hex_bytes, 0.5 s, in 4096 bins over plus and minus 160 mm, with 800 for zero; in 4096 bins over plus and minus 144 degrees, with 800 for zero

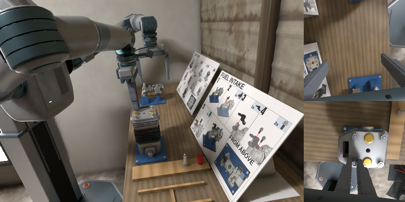R -102 299 669, 2 100 1, -4 1 -100, 12. L -19 271 917, 0 100 -1, -100 0 -7, 126. Base. Camera 493, -5 39 92, 99 13 0

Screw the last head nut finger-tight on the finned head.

7F78067F67FD801B7DFF88058027FF800800800046800800800
